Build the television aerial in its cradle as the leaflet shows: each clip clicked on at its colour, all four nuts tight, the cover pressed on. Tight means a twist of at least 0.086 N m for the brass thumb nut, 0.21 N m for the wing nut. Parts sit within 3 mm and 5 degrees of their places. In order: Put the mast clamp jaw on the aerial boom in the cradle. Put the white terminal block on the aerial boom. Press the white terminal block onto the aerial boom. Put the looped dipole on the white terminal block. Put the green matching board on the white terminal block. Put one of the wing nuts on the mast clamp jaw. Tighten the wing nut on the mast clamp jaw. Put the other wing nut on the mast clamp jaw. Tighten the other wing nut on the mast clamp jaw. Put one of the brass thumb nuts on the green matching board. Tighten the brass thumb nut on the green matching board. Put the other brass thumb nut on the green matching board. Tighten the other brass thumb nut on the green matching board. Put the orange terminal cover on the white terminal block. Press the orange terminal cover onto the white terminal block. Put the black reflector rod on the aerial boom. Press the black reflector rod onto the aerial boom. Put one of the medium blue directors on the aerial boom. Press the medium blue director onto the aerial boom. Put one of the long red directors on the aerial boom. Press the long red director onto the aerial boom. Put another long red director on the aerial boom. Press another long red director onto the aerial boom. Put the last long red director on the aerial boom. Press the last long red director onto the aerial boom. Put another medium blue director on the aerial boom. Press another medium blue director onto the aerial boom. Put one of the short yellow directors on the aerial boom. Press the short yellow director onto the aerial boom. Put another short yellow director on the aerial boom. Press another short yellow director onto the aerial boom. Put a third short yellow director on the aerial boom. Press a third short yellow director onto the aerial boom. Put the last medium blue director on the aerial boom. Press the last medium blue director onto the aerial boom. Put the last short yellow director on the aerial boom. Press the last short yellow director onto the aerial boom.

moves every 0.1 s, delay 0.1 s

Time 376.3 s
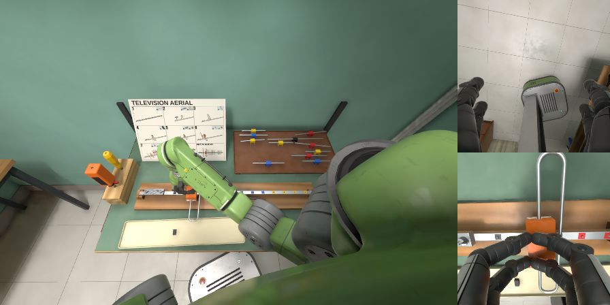C556 R462669322497600500600503502000t518491642i518504641m482503640r482490644e525621277 L383659170500600500484500599126t518574647i518426647m482426647r482574647e442624212 E475555

R502500500
hold
hold
Rt500499501i500501501m500502501r500505498
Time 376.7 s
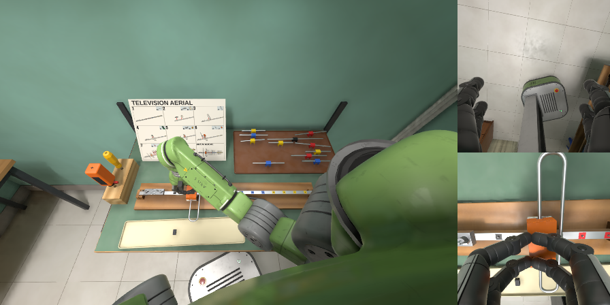C556 R462669322497600500600503501000t518491642i518504641m482503641r482491644e525621277 L383659170500600500484500599126t518574647i518426647m482426647r482574647e442624212 E475555

Rt500493503i500509504m500510504r500497501
Rt500489504i500515505m500516505r500490503
Rt500490503i500514504m500515504r500489503
Ri500511503m500511503r500491502
